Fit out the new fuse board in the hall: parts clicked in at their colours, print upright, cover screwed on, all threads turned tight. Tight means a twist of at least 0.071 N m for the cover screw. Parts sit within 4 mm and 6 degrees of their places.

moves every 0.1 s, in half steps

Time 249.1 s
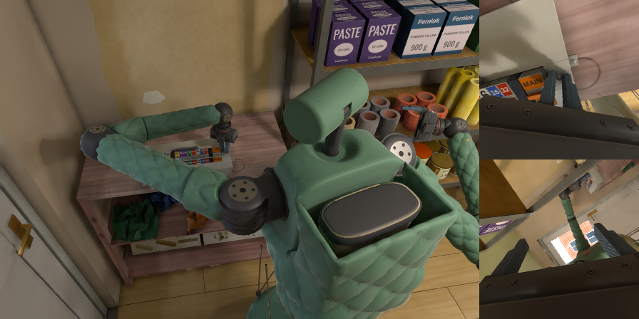C545 R649717516401495513490592463110e708769393 L476771534500600499597500475013e379689459

L500498497500386500500
L500498497500384500500e501516501
L500496497500384500500
L499498499500384500500e501508501
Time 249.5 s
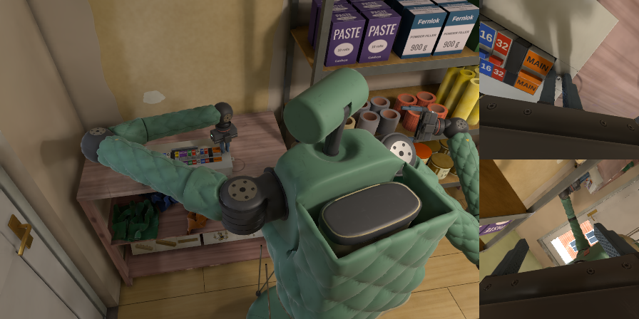C545 R649717516401495513490592463110e708768393 L476771535500600499584500555013e378691459

L497498497500384500500
L499498499501388501500
L500500497500388500500e501516501
L500498497501390499500
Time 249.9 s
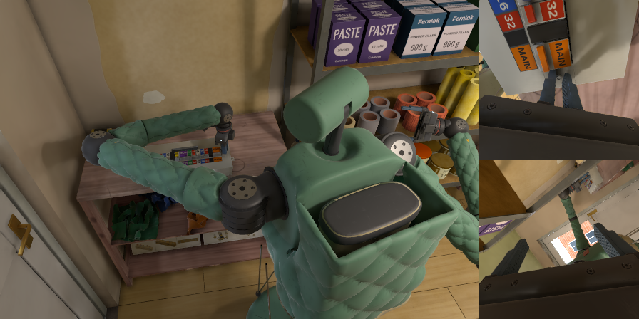C545 R649717516401495513490592463110e708768393 L476771535500600499516501599013e378694458

L497496497503400500488e500510497
Re503498506 L497496497500438500500
L497498497500484500500e501498504
L500502497500544500500
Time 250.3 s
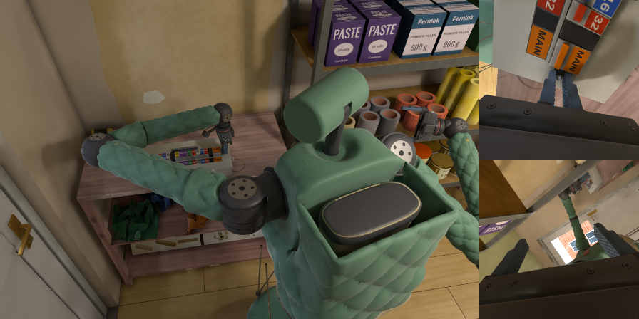C545 R649717516401495513490592463110e708769393 L476771534500600500470500595009e378695458

L500498500500588500500
L500498497500608500500e503490506
L500498497500610500500
L500498497500614500500e504486507
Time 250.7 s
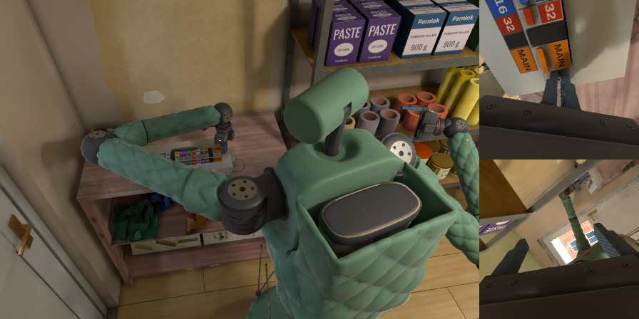C545 R649717516401495513490592463110e708768393 L476771535500600500538500593008e378693458

Re503500506 L500498497500618500500
L500498497500618500500e501484507
Re508508509 L499498496500618500500
L499496496500618500500
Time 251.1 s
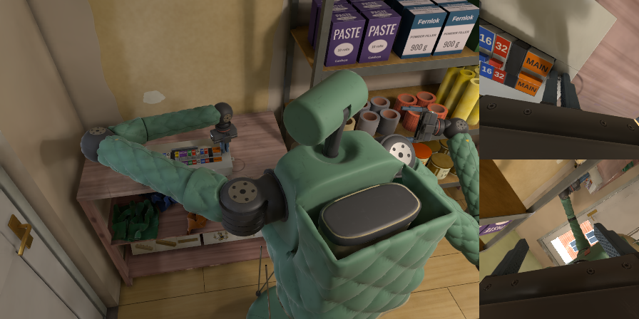C545 R649717516401495513490592463110e708769393 L476771535500600500595500533008e378690459

L499496496500616500500
L499496496500616500500
L499496496500616500500e503494506
L497496497500614500500
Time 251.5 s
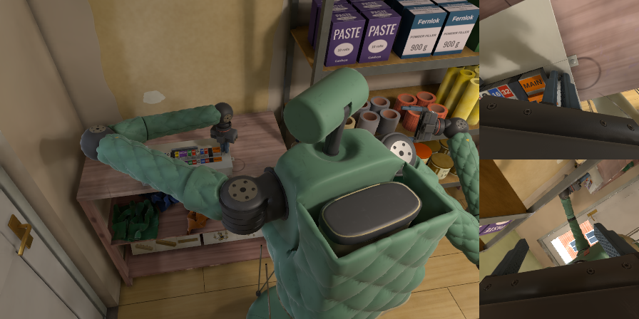C545 R649717516401495513490592463110e708768393 L476771535500600500588500452008e379689459

Re504498507 L497496497500618500500e504486507
L496496496500614500500
L497496497500616500500e503486506
Re504502507 L497496497500614500500
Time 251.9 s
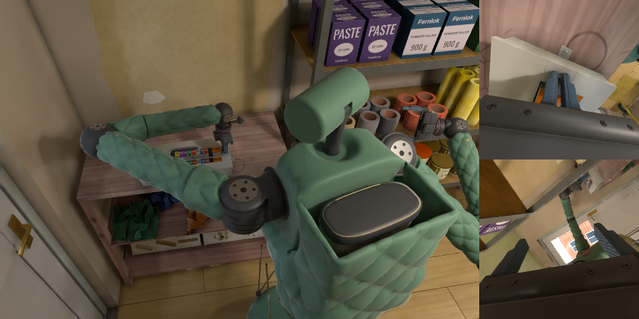C545 R649717516401495513490592463110e708768392 L476771534500600500523500403008e379686460

L496496499501618501500e504486507
Re506508509 L496496499501616501500
L496496499501614501500
L496496499501612501500e506492506
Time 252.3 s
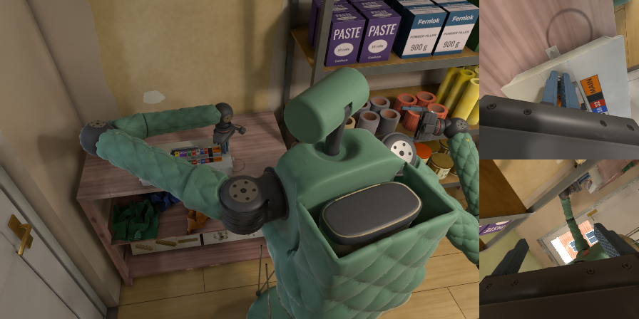C545 R649717516401495513490592463110e708768393 L476771534500600500443500418008e379684460

Re504498507 L496496499501612501500
L497496500501610501500
L497496500500610500500
L497496500500612500500
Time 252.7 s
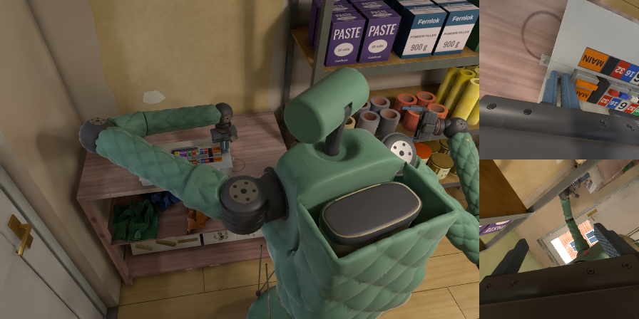C545 R649717516401495513490592463110e708768393 L476771534500600500401500484008e380682461

L497496500501610501500e501492504
Re503500506 L497496500501610499500
L497496500500600500500e506490506
Re507506507 L499496499501558501500
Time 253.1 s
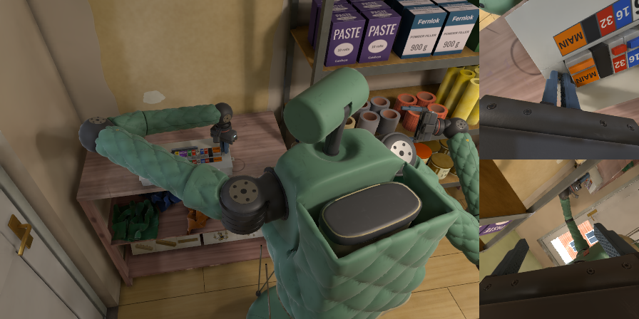C545 R649717516401495513490592463110e708769393 L476771534500600500418500557008e380681461

L500496500501520499500
hold
hold
L499496499500502500510
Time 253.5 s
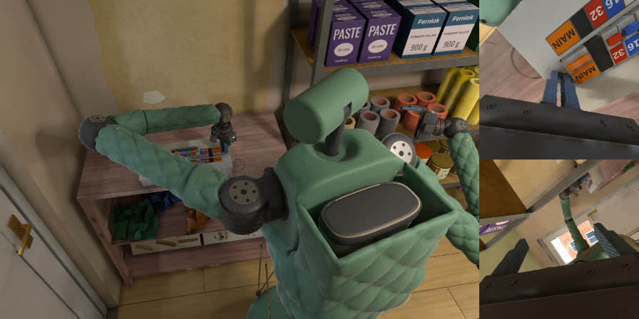C545 R649717516401495513490592463110e708768393 L476771534500600500424500565008e380679461

L499496499500496500505
L499498499500458500500
L499498499503414500500
L500498497503394500500
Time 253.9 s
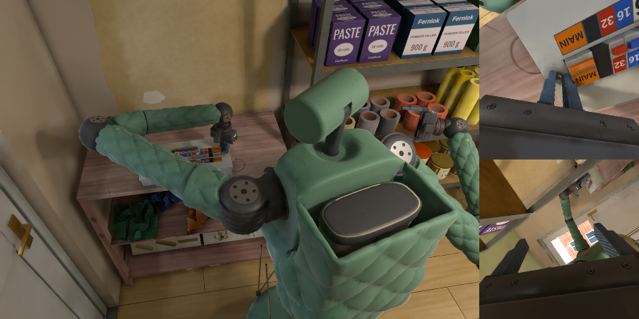C545 R649717516401495513490592463110e708768393 L476771535500600500408500540013e380681461

L500498497500390500500e499508501
L500498497499390499500
L500498497500388500500
L500498497500390500500e499508501
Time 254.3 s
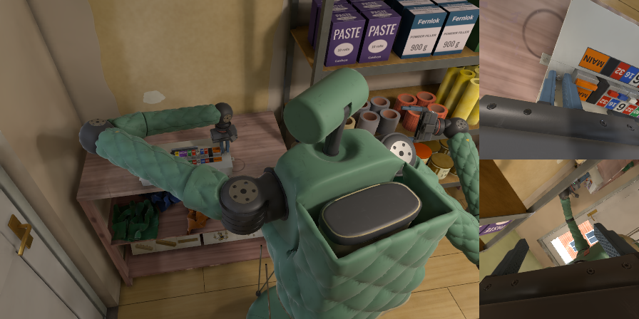C545 R649717516401495513490592463110e708768393 L476771534500600500408500461013e379683460

Re503500506 L500498497500390500500
L499500499500390500500e500506503
Re507510510 L499502496500386500500
L499498499501392501500e503506503
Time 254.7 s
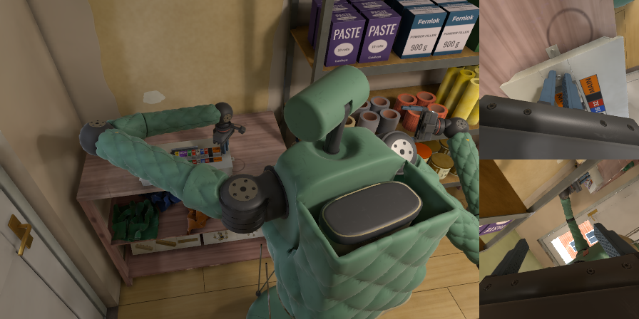C545 R649716516401495513490592463110e707767392 L476771534500600500464500407013e379684460

Re507510510 L500502497500418500500
L500498500500446500500
L500498500500460500500
L500502494500462500500
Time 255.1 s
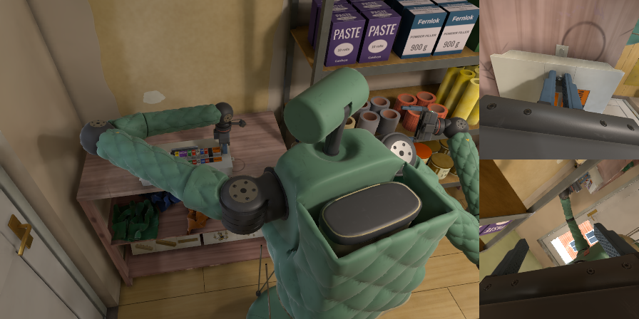C545 R649717516401495513490592463110e708768393 L476771535499600499510499401013e379684461

L499498496501462499500
L497498497500462500500
L497498497500440500500
L499498499500410500500
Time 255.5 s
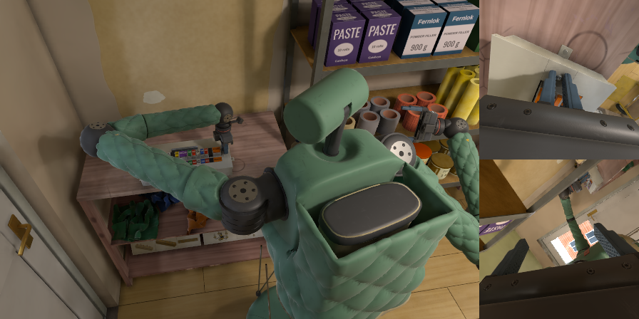C545 R649717516401495513490592463110e708769393 L476771534500600500542500409013e379686460

L500498497500390500500e499514501
L499498499500386500500
L497498497500384500500e500508503
L499498496500382500500
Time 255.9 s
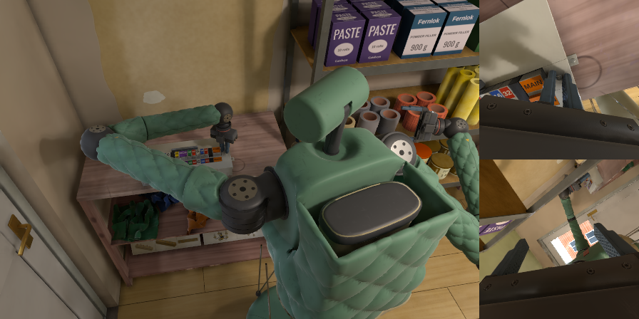C545 R649717516401495513490592463110e708768393 L476771535500600500595500468013e379689459

L499498496500382500500e500510500
L499498499500384500500
L499498499500382500500
L500498497500384500500e501514501
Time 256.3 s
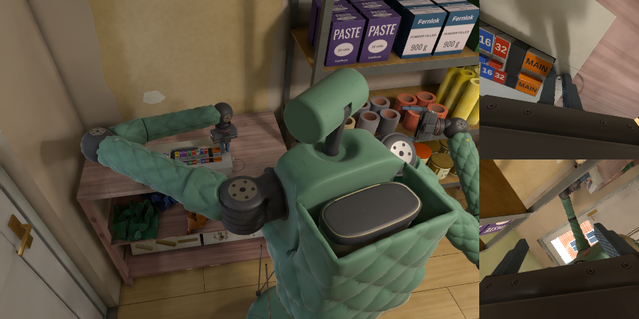C545 R649717516401495513490592463110e708769393 L476771535500600500591500540013e378692459

L500498497500386500500
L499498499500386500500e501510501
L499498496500388500500
L497498497500388500500e500508500
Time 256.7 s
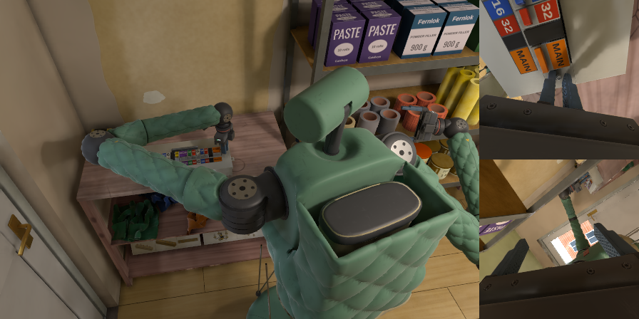C545 R649717516401495513490592463110e708768393 L476771534500600499523500597013e378694458

L500498497500392500487
L499498499501426501500
hold
L499498499501526499500
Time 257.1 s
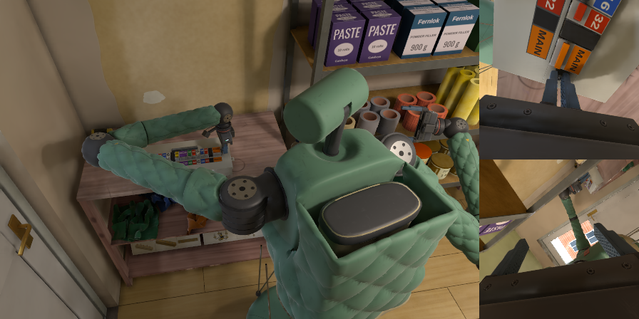C545 R649717516401495513490592463110e708768393 L476771534500600500470500595008e378695458

L497498497501576499500e503494503
L497498497500604500500
L497498497501612501500e506486509
L499498496501612501500
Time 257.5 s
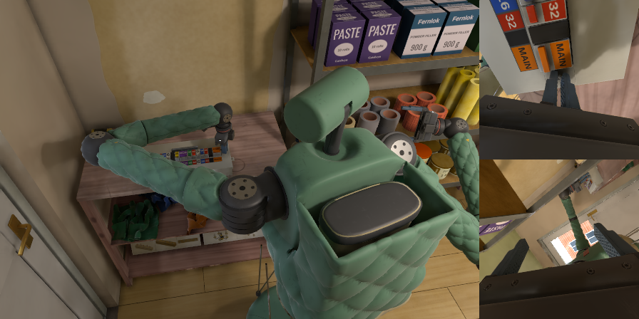C545 R649717516401495513490592463110e708768393 L476771534500600500534500594008e378693458

L499498496500610500500e503486509
Re508506509 L499498496500610500500
L499498496500610500500
L499498496500610500500
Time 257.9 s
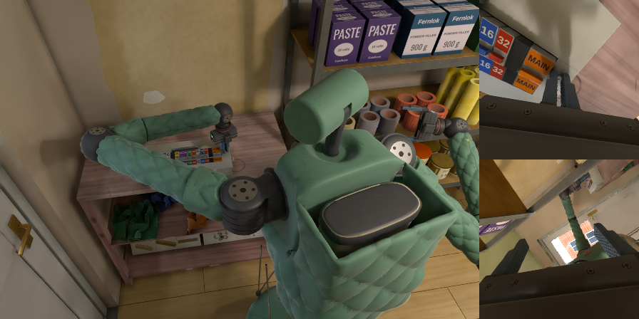C545 R649716516401495513490592463110e708768393 L476771534500600500591500541008e378690459

L497498497500612500500
L497498497500618500500e503490509
L497498497500618500500
L497498497500616500500e503484506
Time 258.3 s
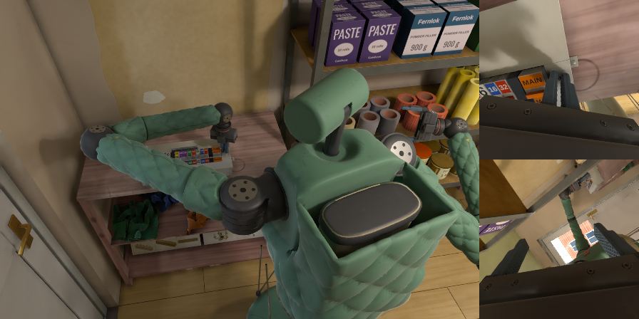C545 R649717516401495513490592463110e708768393 L476771534500600500592500461008e379689459

L497498497500616500500
L497498497500618500500
L497498497500616500500e503488506
Re504502507 L497498497500614500500
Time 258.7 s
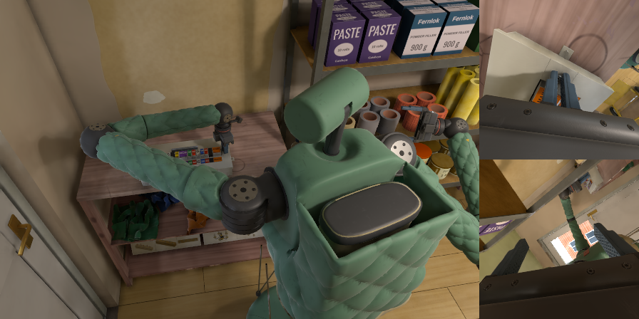C545 R649717516401495513490592463110e708768393 L476771534500600500532500405008e379686460

L497498497501614501500
L497498497501614501500e503492506
Re503498506 L497498497500614500500
L497498497500614500500e503486506
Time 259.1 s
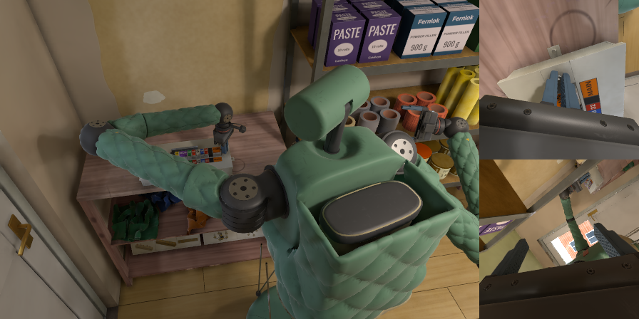C545 R649716516401495513490592463110e707767392 L476771534500600500453500412008e379684460

L497498497501612501500
L497498497501610501500
L497498497500610500500e504492504
Re507506510 L497498497500612500500
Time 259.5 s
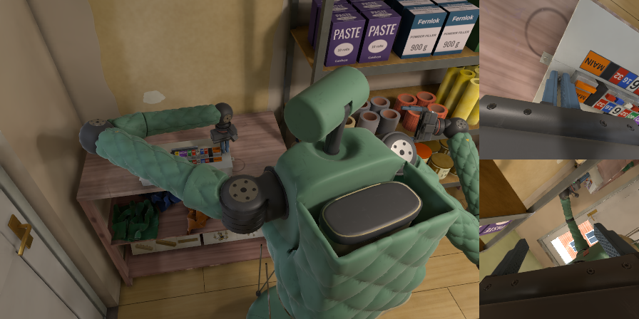C545 R649717516401495513490592463110e708768393 L476771534500600500404500472008e379682460

L497498497501610501500
L497498497501576501500
L497498497500532500500
hold
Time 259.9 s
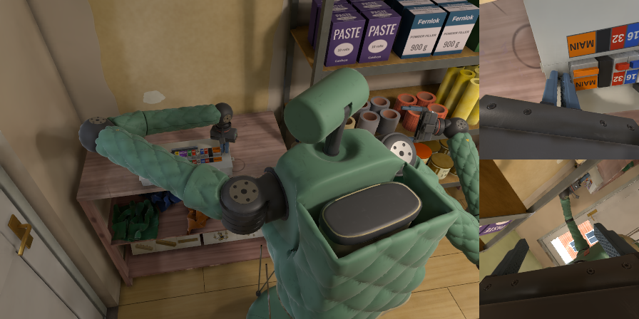C545 R649717516401495513490592463110e708768393 L476771534500600500403500525008e380681460

hold
L499498499500530500500
L500498497500558500500
L500498497501572501500
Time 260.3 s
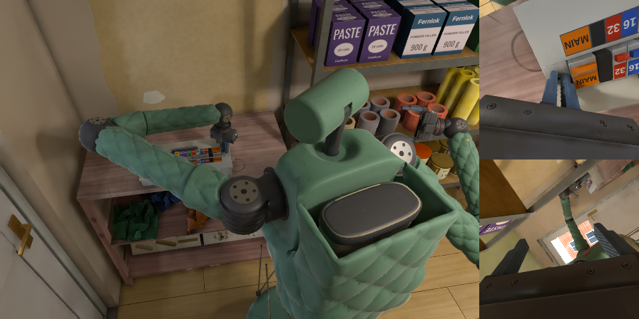C545 R649717516401495513490592463110e708768393 L476771534501600500410500544008e380681461

L500498497501566501500e504492507
L499498499500542500500
L500498497500518500500
hold
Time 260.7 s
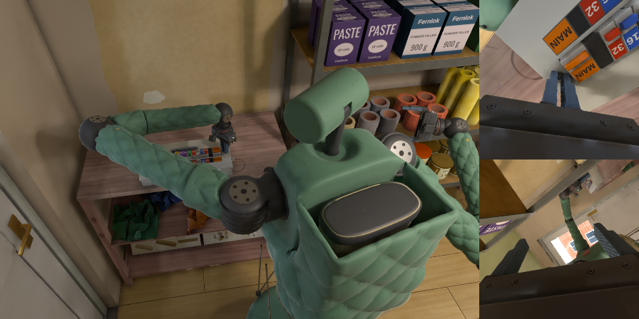C545 R649717516401495513490592463110e708768393 L476771534500600500428500570008e380680461

hold
L500498497500500500510
L500498497500500500505
hold
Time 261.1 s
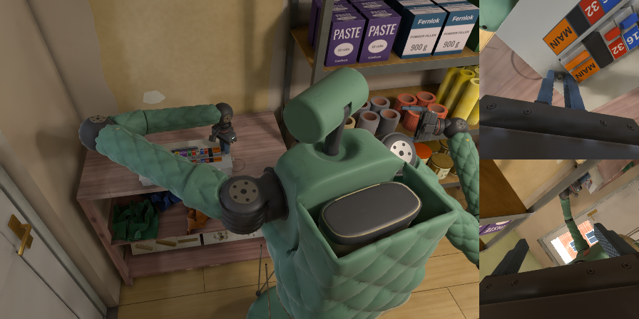C545 R649717516401495513490592463110e708768393 L476771534500600500429500570018e380680461

hold
L497496497
L497486497
L499470499
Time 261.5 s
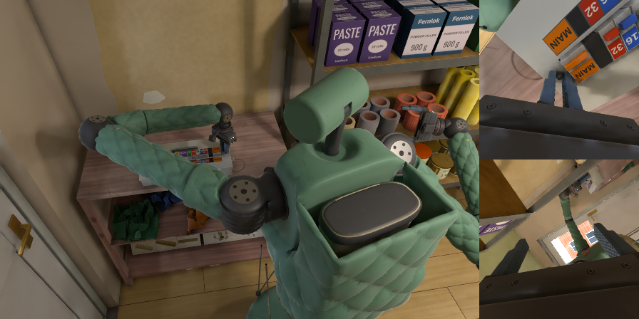C545 R649717516401495513490592463110e708768393 L476770534500600500429500570013e380679461

L499446499
L500426497
L502416490e500456489
L502416484500500500540
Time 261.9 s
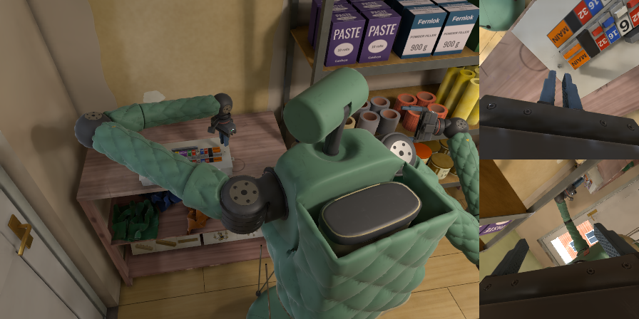C545 R649717516401495513490592463110e708769393 L476757534500600500429500570013e379673458

L503436472500500500540
L505460465500500500540
L502480467500500500540
L500492477499500499540
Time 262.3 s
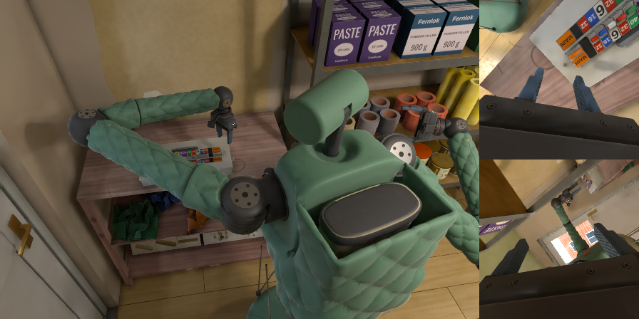C545 R649717516401495513490592463110e708769393 L477748528500600501429499570053e378668454

L500498489499500499540
L500500494500500500540
L500498497500500500534
hold
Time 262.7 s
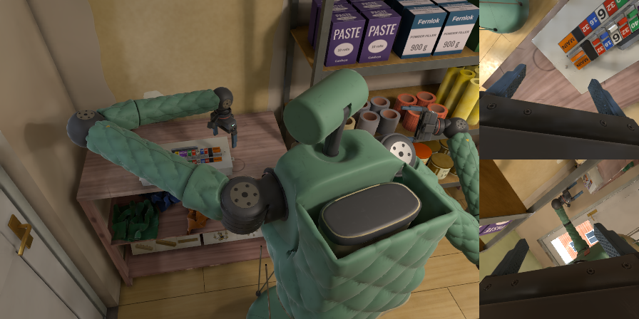C545 R649717516401495513490592463110e708769393 L477748527500600500429500570110e377668454

hold
hold
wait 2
L496498496
hold
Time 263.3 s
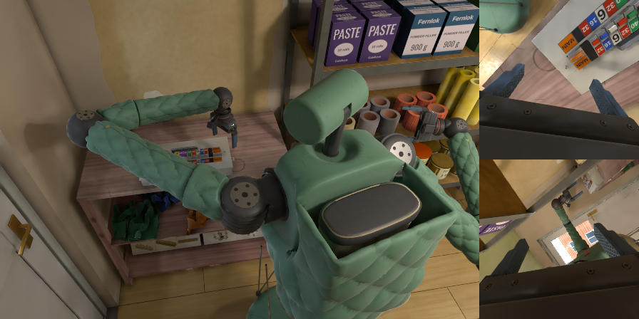C545 R649717516401495513490592463110e708769393 L477748527500600500429500570110e377669453

hold
L500498497
hold
hold
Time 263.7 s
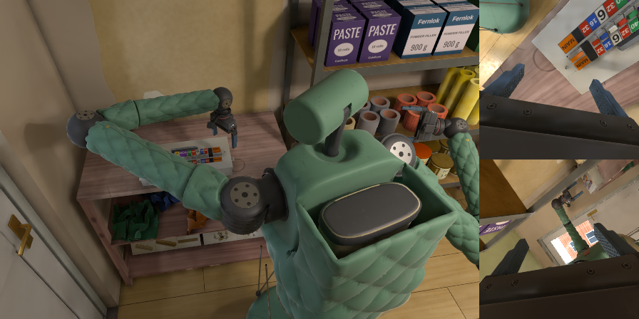C545 R649717516401495513490592463110e708769393 L477748527500600500429500570110e377669453

hold
hold
hold
hold
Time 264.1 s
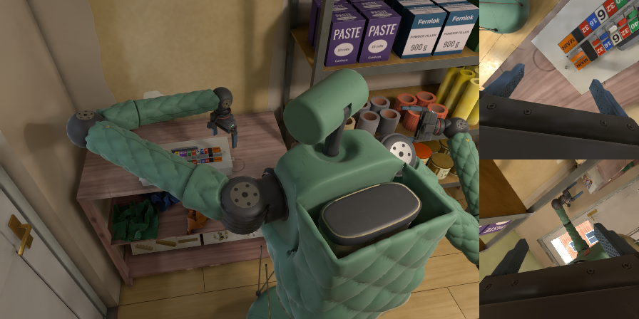C545 R649717516401495513490592463110e708769393 L477748527500600500429500570110e377669453

done
